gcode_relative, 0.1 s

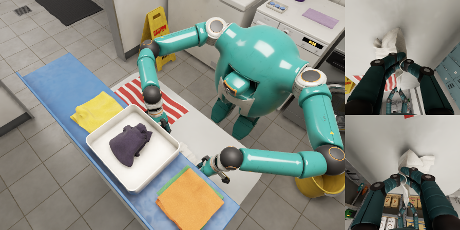R 551 -83 945, 14 36 -92, -99 5 -13, 0, tips 0 -2 145, 12 4 147, -12 6 147. L 551 122 947, 15 -33 -93, 99 5 14, 0, tips 0 0 144, 12 -1 146, -12 -6 148. Base. Camera 846 239 1809, -41 -37 -83, -70 72 2

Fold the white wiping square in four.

T1 G91 G1 X-4.4 Y-0.1 Z7.4
T2 G91 G1 X-4.2 Y0.4 Z6.7 A0.5 B0.1 C0.0 S0.0
